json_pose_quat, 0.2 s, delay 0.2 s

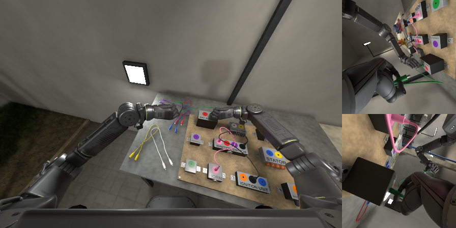R 574 -244 108, 75 52 -42, -55 83 6, 2, tips 17 30 91, 15 49 91, 5 38 53, -9 37 46, -19 36 42. L 481 -15 235, 79 -49 -37, 49 87 -10, 1, tips 15 -29 89, 16 -47 91, 5 -38 53, -8 -36 47, -18 -35 43. Base. Head 0 50. Camera 132 -1 620, 64 0 -77, 0 -100 0
{"right": {"position": [0.574, -0.244, 0.108], "rotation": [0.508, -0.227, 0.812, 0.176], "gripper": 0.002, "thumb": [0.017, 0.030, 0.091], "index": [0.015, 0.049, 0.091], "middle": [0.005, 0.038, 0.053], "ring": [-0.009, 0.037, 0.046], "little": [-0.019, 0.036, 0.042]}, "left": {"position": [0.481, -0.015, 0.235], "rotation": [0.531, 0.183, 0.807, -0.182], "gripper": 0.001, "thumb": [0.015, -0.029, 0.089], "index": [0.016, -0.047, 0.091], "middle": [0.005, -0.038, 0.053], "ring": [-0.008, -0.036, 0.047], "little": [-0.018, -0.035, 0.043]}, "base": [0.000, 0.000, 0.000], "head": [0.001, 0.873]}

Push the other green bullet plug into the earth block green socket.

{"right": {"position": [0.573, -0.244, 0.110], "thumb": [0.018, 0.029, 0.091], "index": [0.016, 0.049, 0.091], "middle": [0.005, 0.038, 0.052], "ring": [-0.008, 0.037, 0.047], "little": [-0.018, 0.036, 0.042]}, "left": {"position": [0.466, -0.024, 0.230], "rotation": [0.528, 0.194, 0.805, -0.189], "gripper": 0.000, "thumb": [0.017, -0.044, 0.081], "index": [0.019, -0.033, 0.082], "ring": [-0.008, -0.035, 0.047], "little": [-0.018, -0.035, 0.042]}, "head": [-0.002, 0.874]}
